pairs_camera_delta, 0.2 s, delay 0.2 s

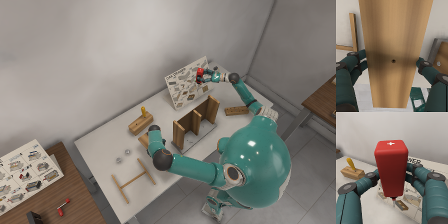R 227 -256 1519, -89 -14 43, 38 -75 54, 35, tips 0 -26 144, 12 26 147, -12 26 146. L -71 249 1418, 3 60 80, 76 -53 37, 88, tips 0 53 146, 12 -51 147, -12 -51 147. Base. Camera 1403, -2 -60 -80

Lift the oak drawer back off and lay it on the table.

R: position x=+0 y=+0 z=+0 grip=-15 thumb thumb_x=+0 thumb_y=+42 thumb_z=-24 index index_x=+0 index_y=-36 index_z=-15 middle middle_x=+0 middle_y=-37 middle_z=-17 | L: position x=+2 y=+50 z=+66 rotation rx=+0.2 ry=-0.1 rz=+0.1 grip=-15 thumb thumb_x=+0 thumb_y=-52 thumb_z=-14 index index_x=+0 index_y=+42 index_z=-8 middle middle_x=+0 middle_y=+42 middle_z=-8 | base forward=+0 left=+0 turn_left=+0.0
